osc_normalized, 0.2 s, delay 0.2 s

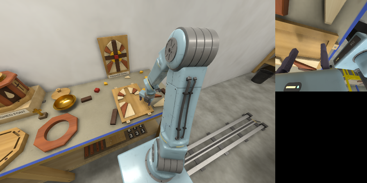R 385 -85 899, 0 0 -100, -88 -47 0, 67. Base. Head -22 45. Camera 15 154 1456, 66 -27 -71, -38 -92 0

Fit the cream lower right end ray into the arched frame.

[-0.081, -0.268, -0.018, 0.006, -0.004, -0.254, -0.87, 0.000, 0.000, 0.000, 0.000, 0.000]
